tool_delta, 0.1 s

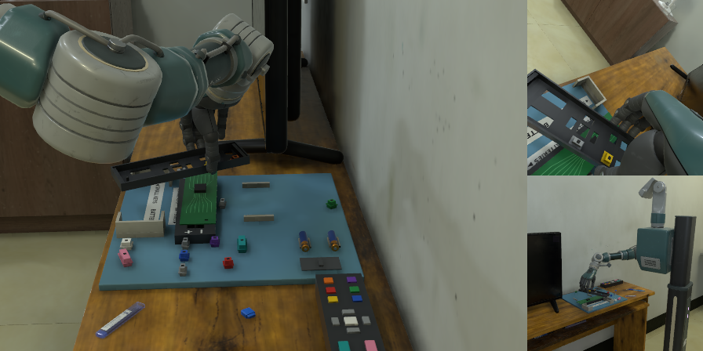R -95 426 1081, -1 100 10, -43 -9 90, 52, tips 15 13 125, 21 79 125, 4 80 125, -12 79 122, -28 77 109. Base. Camera 516, 0 39 92, 100 1 0

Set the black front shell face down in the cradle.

R515513500498503470485t500512499i500494499m500497500r500498500l500500500 B500500500
